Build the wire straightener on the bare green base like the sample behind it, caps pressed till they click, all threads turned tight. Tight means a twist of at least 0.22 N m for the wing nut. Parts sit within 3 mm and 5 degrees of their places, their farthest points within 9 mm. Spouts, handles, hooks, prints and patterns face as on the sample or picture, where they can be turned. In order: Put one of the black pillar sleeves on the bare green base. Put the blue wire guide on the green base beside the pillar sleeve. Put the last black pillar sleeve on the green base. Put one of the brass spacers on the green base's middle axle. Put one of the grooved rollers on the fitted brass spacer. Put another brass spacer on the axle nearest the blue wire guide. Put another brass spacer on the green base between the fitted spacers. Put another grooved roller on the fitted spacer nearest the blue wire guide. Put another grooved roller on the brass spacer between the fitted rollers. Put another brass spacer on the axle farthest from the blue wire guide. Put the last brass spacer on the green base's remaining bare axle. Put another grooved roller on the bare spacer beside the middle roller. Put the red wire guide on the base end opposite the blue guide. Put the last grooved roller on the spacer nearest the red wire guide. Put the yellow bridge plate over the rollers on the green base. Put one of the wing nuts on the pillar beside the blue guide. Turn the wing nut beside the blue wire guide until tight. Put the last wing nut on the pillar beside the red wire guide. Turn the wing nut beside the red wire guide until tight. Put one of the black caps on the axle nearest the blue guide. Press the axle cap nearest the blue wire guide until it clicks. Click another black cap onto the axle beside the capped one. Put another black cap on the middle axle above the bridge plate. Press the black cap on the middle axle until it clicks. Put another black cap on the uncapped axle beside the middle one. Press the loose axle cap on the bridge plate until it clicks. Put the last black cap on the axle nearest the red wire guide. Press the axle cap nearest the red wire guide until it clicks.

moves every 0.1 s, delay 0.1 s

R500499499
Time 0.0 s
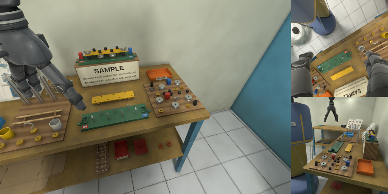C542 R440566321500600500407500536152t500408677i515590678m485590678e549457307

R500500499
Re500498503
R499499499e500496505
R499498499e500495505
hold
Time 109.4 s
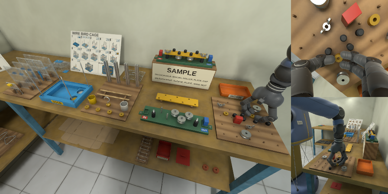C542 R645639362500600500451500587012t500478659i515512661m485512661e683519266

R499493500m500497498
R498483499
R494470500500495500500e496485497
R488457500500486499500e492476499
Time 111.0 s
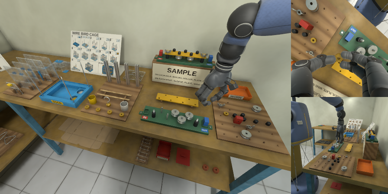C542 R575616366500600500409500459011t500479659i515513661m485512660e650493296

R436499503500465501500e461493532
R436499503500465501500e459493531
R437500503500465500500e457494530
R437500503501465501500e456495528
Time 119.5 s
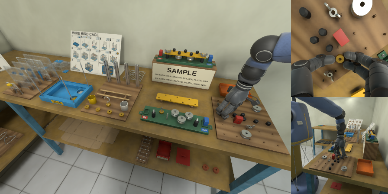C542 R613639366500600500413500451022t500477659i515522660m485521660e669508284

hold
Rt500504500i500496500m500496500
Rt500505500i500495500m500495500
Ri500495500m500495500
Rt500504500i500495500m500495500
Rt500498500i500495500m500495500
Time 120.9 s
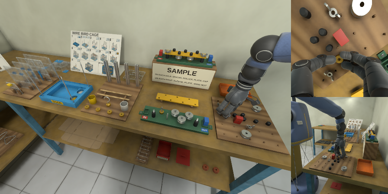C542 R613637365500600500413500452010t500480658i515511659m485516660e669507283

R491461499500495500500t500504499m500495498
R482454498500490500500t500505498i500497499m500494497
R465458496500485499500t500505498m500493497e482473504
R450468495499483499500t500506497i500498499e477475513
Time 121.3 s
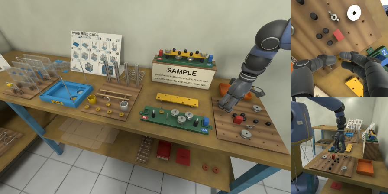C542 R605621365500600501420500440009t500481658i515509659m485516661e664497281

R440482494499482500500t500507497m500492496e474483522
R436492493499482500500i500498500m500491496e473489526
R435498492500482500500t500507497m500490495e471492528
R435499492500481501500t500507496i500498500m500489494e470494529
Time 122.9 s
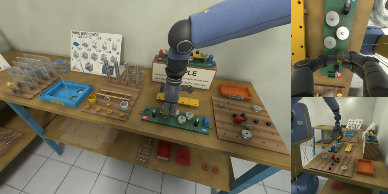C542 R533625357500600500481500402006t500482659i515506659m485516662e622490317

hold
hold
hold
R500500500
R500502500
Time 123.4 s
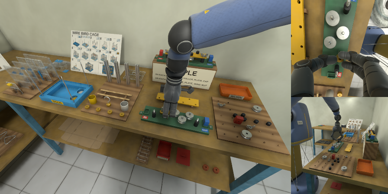C542 R533625357500600500481500402006t500482659i515506659m485516662e622490317

R499504500
R499505500
R499505500
R499504499
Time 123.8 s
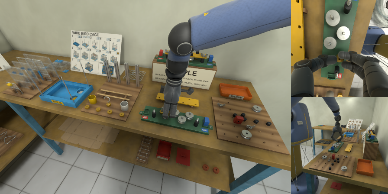C542 R533627358500600500481500402006t500482659i515506659m485516662e622492318

R498504499
R498505499
R498505500m500487492
R498505500t500507496
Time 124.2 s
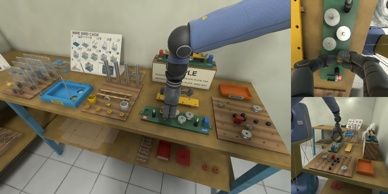C542 R533629357500600500481500402006t500482659i515506659m485516662e622493319

R498505500t500508496
R498505500t500508495i500502502
R498505500m500486491
R498505499i500502503
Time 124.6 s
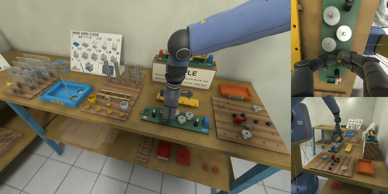C542 R534632358500600500481500402006t500482659i515506659m485516662e622495320

R498505499
R498505500
R498505500
R498504500
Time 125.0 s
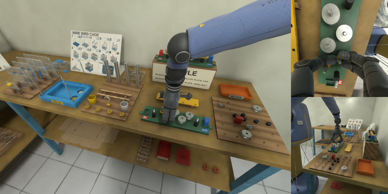C542 R534634358500600500481500402006t500482659i515506659m485516661e622497321

R498504500
R498504500e499502502
R498505500
R498504499
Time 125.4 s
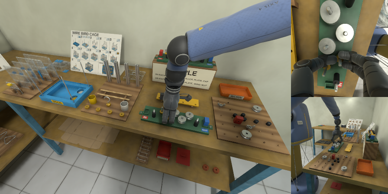C542 R533637358500600500481500402006t500482659i515506659m485516661e621498322

R498504499
R498503500
R499499500
hold
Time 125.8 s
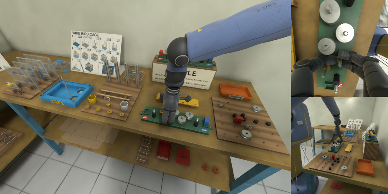C542 R534637358500600500481500402006t500482659i515505659m485517661e621498322

hold
R498499499
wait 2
R498499500t500505497i500502501m500491495
R498498500t500501499i500501500m500498499
Rt500499500m500501500
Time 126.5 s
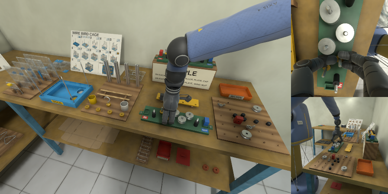C542 R534637358500600500481500402006t500482659i515505659m485517661e621498322

R498496500t500497500i500503500m500503500
R499486500t500495500i500504500m500504500
R502476500t500493500i500510500m500506500
R515469501t500487500i500521500m500513499
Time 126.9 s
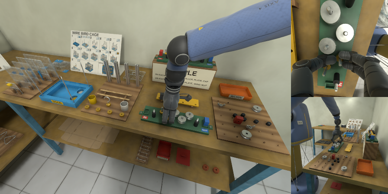C542 R534632358500600500481500402015t500477658i515510659m485521661e622495319

R530468503500501500500t500490500i500521501m500511499
R546478506t500494500m500507499e533488470
R557491507500501500500t500498501m500502500e537496470
R561497508500501499500t500499500i500502500e539502470
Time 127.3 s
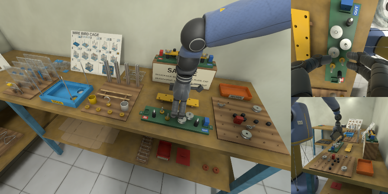C542 R552623360499600500480500402040t500468659i515530660m485531660e636490307

R561499508500501499500t500501500e537505471
R561499508500502499500t500501500e535505471
R562498508e533505471
R562498507500501499500e530506472
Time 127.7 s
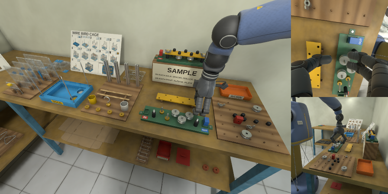C542 R576623363499600500478500402040t500468659i515530660m485531660e651491294

R562499508500501499500e527506473
R562499508501502499500
R561498509e530521476
R562498509e529524478
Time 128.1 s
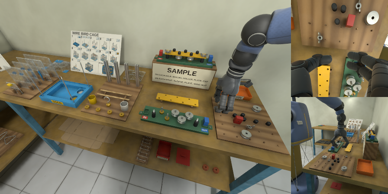C542 R603623367499600500476500403040t500468659i515530660m485531660e663496282

R562500508500501499500e522517481
R561498508500502499500e516508482
R561497508e512507486
R561498508501502498500e511507487
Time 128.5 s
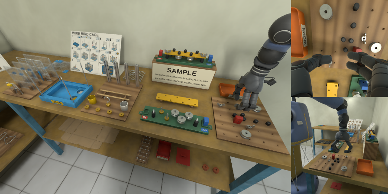C542 R630623370499600500475499403040t500468659i515530660m485531660e671501274

R560500508e509508491
R553505508e507510496
R542512506500501499500e509519500
R523516504e511527502
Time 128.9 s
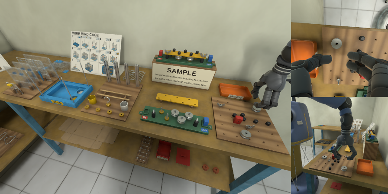C542 R654625373499600500473500404040t500468659i515530660m485531660e675505271

R507517501
R499510500
hold
hold
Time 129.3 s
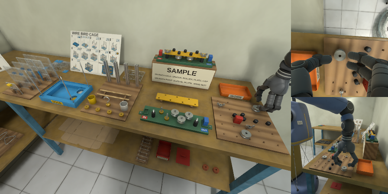C542 R658631374500600500473500404040t500468659i515530660m485531660e677510271

hold
R497505499
R496510499
R497512499
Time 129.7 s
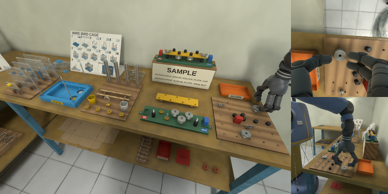C542 R658632374500600500473500404040t500468659i515530660m485531660e677511272

R498511499
R498507499
R499501499
hold
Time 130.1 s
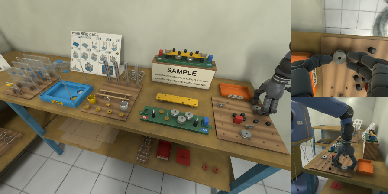C542 R657637373500600500473500404040t500468659i515530660m485531660e677513272

hold
Rt500504500i500496500m500496500
Rt500505500i500495500m500495500
Ri500495500m500495500
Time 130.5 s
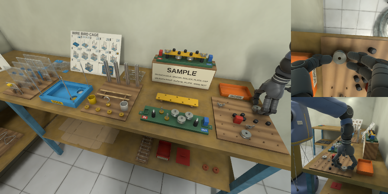C542 R658637373500600500473500404036t500470659i515529660m485529660e678513272

Rt500503500i500495500m500495500
Rt500497500i500495500m500495500
Ri500500499m500495500
Rt500503498i500497499m500497499
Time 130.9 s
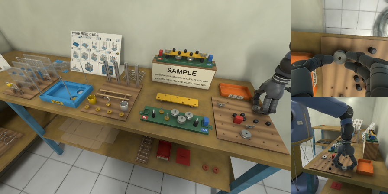C542 R658636373500600500473500404030t500470659i515523660m485523660e678513272

Rt500509496i500495497m500495497
R498497500t500510496i500494498
R498488499t500507497i500495498
R497477499t500508496i500494497
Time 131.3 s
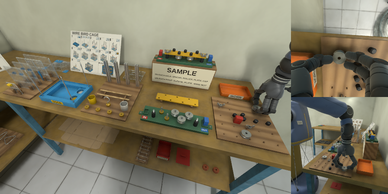C542 R657635373500600500473500404029t500472659i515524660m485523660e677513272

R493463498t500509496i500493497m500493497
R485456497m500493496e493480497
R469457496t500511495i500491496m500492496e491478499
R455465494t500512494m500491495e490482503
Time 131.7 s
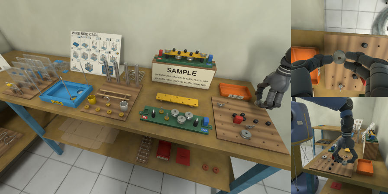C542 R653621373500600500472500404029t500472659i515524660m485523660e675504269

R445478492t500514494i500489495m500489495e490488508
R441489492e490493512
R439496492e489496516
R438499491e488497518
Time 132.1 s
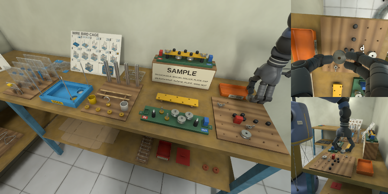C542 R627613370501600501473501404029t500472660i515524660m485523660e671499273

R438499491e487497520
R438499491e486498522
R438499491e484498524
R437499491e481498525
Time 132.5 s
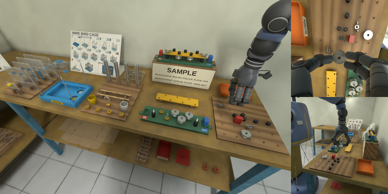C542 R601614366501600500473501404029t500472660i515524660m485523660e664497283

R438499492e479498527
R438499492e477498528
R438499491e474498529
R438499491e472498529
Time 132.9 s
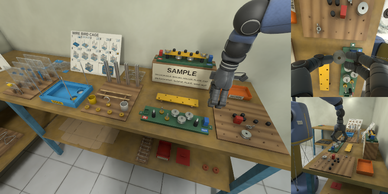C542 R579614363501600500472501404029t500472660i515524660m485523660e653495295

R439498492e470498529
R439499492e468500530
R439501491e466501530
R441503491e464503530
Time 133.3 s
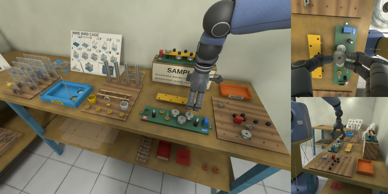C542 R553614360501600500472501404029t500472660i515524660m485523660e638493308

R448507493e469506527
R459512494e475509523
R477515496
R492516498
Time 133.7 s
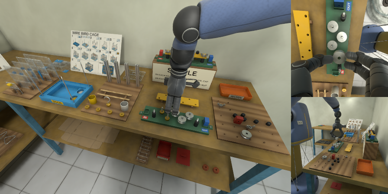C542 R533619357501600500473501404029t500472660i515524660m485523660e627495317

R499511499
R500504500
R499500499
hold
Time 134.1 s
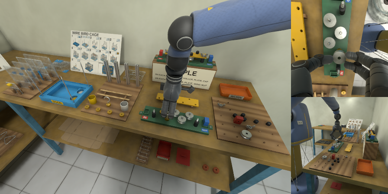C542 R533623357500600500473500404029t500472660i515524660m485523660e627498319

hold
hold
Rt500514492i500488495m500490496
R499500500
R499502500
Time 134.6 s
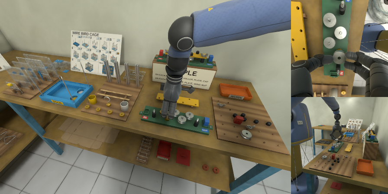C542 R533623357500600500473500404029t500472660i515524660m485523660e627498319

R498503499
R498504499
R499504499
R499504500
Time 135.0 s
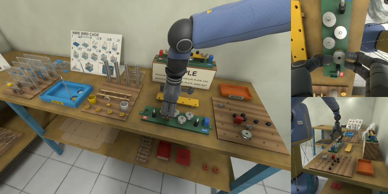C542 R533625357500600500473500404029t500472660i515524660m485523660e627499320

R499504500
R499504499
R499504499
R499504499
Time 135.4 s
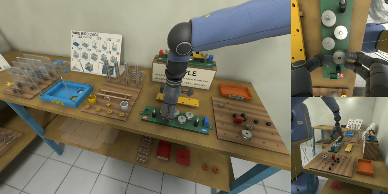C542 R533627357500600500473500404029t500472660i515524660m485523660e627501321

R499505500
R499505500
R499504499
R499504499
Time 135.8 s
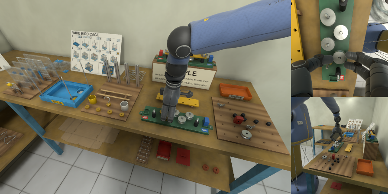C542 R533630357500600500473500404029t500472660i515524660m485523661e627503322

R499505499
R499505499e499503502
R499504500
R499503499
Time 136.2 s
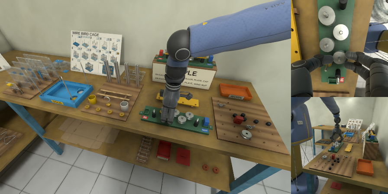C542 R533632357500600500473500404029t500472659i515524660m485523661e626504322

R499502499
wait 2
Rt500507497i500494498m500495498
Rt500500501i500499500m500499500
R499501499t500498500i500501500m500502500
R499498499t500497500i500503500m500503500
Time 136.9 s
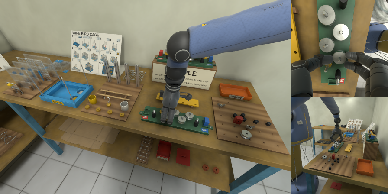C542 R533633357500600501473501404029t500472659i515524660m485523661e626504323

R499489499t500496500i500504500m500504500
R499479499t500498500m500504500
R498475499t500501500
R498478499
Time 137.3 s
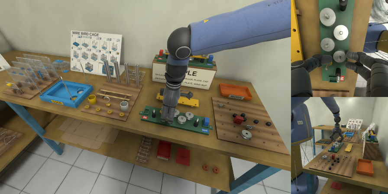C542 R533626357500600501473501404037t500469659i515528660m485528661e627500320

R499486500
hold
hold
hold
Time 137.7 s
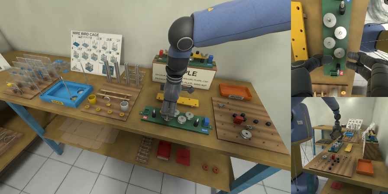C542 R533623357500600501473500404036t500470659i515528660m485528661e627498319

hold
Rt500493507i500507507m500507506
Rt500475517i500526517m500526516
Rt500454519i500548518m500548518
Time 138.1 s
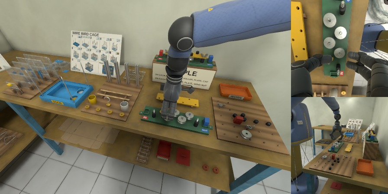C542 R533623357500600500473500404054t500461667i515538669m485537669e627498319

Rt500453511i500552510m500552510
Rt500464501i500535501
Rt500481497i500516498m500516498
hold
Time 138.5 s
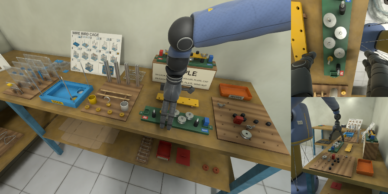C542 R533623357500600500473500404152t500411678i515588679m485589679e627498319

Ri500502499
R499498499t500504500i500497500m500496500
R503490499500502500500t500512500i500489500m500488500e503494494
R509483499500506500500i500489500
